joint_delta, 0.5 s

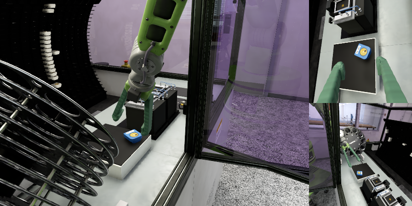R joints -8 36 108 120 -4 107, 777 81 181, 56 2 -83, -54 -75 -39, 88. Torso joints 116. Camera 101 229 547, 87 -30 -40, -33 -95 -1

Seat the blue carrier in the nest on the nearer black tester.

R390648268519136611500
